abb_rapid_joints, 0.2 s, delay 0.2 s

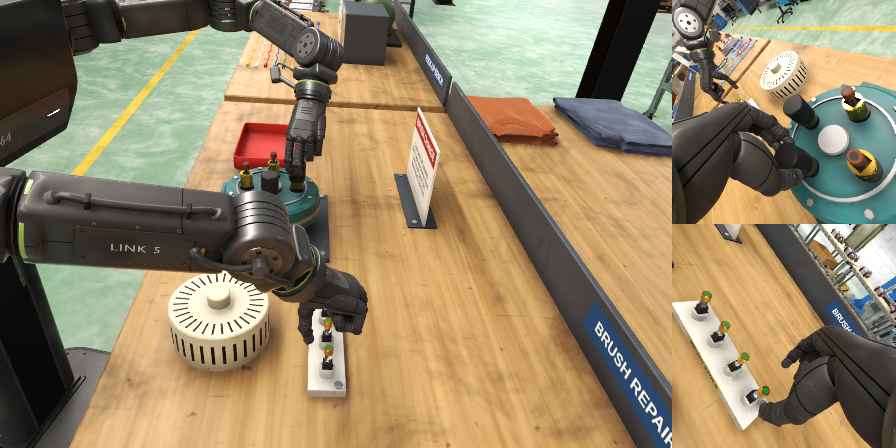R joints 97 38 -110 65 111 -42 -16, 674 -217 974, 0 0 -100, 81 58 0, 30, tips 13 10 105, 12 69 105, 5 37 62, -9 33 56, -18 33 50. L joints 99 42 -103 86 126 -60 -54, 542 122 1014, 0 2 -100, -3 100 2, 23, tips 12 -21 104, 20 -57 105, 5 -57 105, -8 -34 50, -18 -33 45. Torso joints 728. Base. Camera 732 -655 1435, -12 82 -56, 98 19 7
T_ROB_R: MoveAbsJ [96.5,38.1,-109.9,65.1,111.1,-41.6,-15.9], vmax, fine, tool0;
T_ROB_R: g_MoveTo 30.5;
T_ROB_R: Set_thumb [12.7,9.8,104.7];
T_ROB_R: Set_index [12.4,69.0,105.4];
T_ROB_R: Set_middle [5.0,36.6,62.1];
T_ROB_R: Set_ring [-8.6,33.4,55.9];
T_ROB_R: Set_little [-17.6,33.0,49.6];
T_ROB_L: MoveAbsJ [99.0,41.6,-102.6,85.8,125.6,-60.1,-54.1], vmax, fine, tool0;
T_ROB_L: g_MoveTo 23.2;
T_ROB_L: Set_thumb [12.1,-21.1,104.1];
T_ROB_L: Set_index [20.2,-57.0,105.1];
T_ROB_L: Set_middle [5.2,-56.9,104.8];
T_ROB_L: Set_ring [-7.9,-33.6,50.0];
T_ROB_L: Set_little [-17.5,-33.2,45.0];
Set_torso [728.4];
Set_base [0.0,0.0,0.0];

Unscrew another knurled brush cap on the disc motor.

T_ROB_R: MoveAbsJ [96.5,37.9,-109.8,64.8,111.1,-41.7,-16.0], vmax, fine, tool0;
T_ROB_R: g_MoveTo 30.8;
T_ROB_R: Set_thumb [12.4,9.7,104.7];
T_ROB_R: Set_index [12.4,69.9,105.4];
T_ROB_R: Set_middle [5.0,36.6,62.2];
T_ROB_R: Set_ring [-8.7,33.3,55.9];
T_ROB_R: Set_little [-17.7,33.0,49.3];
T_ROB_L: MoveAbsJ [116.4,43.7,-122.9,108.8,81.3,-39.2,37.2], vmax, fine, tool0;
T_ROB_L: g_MoveTo 9.4;
T_ROB_L: Set_thumb [13.1,-26.4,103.2];
T_ROB_L: Set_index [19.4,-52.9,104.1];
T_ROB_L: Set_middle [5.0,-54.5,104.5];
T_ROB_L: Set_ring [-8.4,-34.6,47.9];
T_ROB_L: Set_little [-17.5,-34.1,43.3];
Set_torso [727.6];
